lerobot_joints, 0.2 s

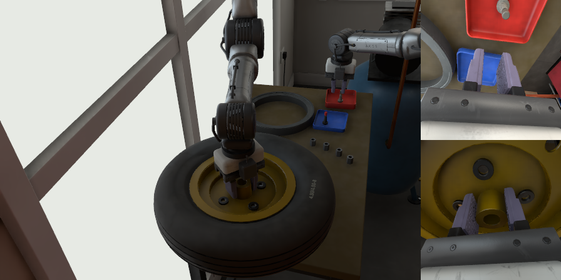R joints 29 -6 -11 60 0 -90 -33, 562 -122 216, 0 0 -100, -71 71 0, 38. L joints 1 14 -121 90 -6 -77 121, -136 33 91, 0 0 -100, 0 100 0, 22. Torso joints 657. Camera 1198 94 837, -74 -32 -59, -33 94 -10
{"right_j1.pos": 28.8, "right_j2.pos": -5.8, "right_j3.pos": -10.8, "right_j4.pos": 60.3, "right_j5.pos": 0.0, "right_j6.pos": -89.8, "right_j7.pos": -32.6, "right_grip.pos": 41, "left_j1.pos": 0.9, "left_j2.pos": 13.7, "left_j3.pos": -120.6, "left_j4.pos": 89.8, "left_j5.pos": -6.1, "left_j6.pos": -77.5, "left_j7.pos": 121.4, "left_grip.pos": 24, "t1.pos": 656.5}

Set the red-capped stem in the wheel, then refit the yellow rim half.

{"right_j1.pos": 28.9, "right_j2.pos": -5.8, "right_j3.pos": -10.8, "right_j4.pos": 60.9, "right_j5.pos": 0.1, "right_j6.pos": -90.4, "right_j7.pos": -32.6, "right_grip.pos": 1, "left_j1.pos": 6.0, "left_j2.pos": 13.7, "left_j3.pos": -117.7, "left_j4.pos": 92.3, "left_j5.pos": -0.9, "left_j6.pos": -77.3, "left_j7.pos": 117.3, "left_grip.pos": 24, "t1.pos": 656.7}
